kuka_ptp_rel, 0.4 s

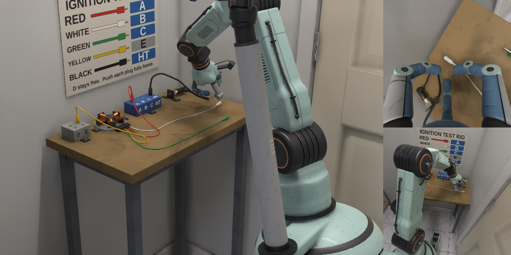R joints 18 7 105 -38 47 -89, 442 -269 852, 6 -55 -83, -8 83 -56, 26, tips 0 -21 133, 19 11 133, -18 11 133. Torso joints 52. Base. Camera -608 1129 1480, 58 -71 -40, -77 -64 1

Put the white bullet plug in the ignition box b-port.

PTP_REL {A1 1.88, A2 1.31, A3 1.06, A4 -1.14, A5 -3.87, A6 -1.36}
GRIP(26.5)
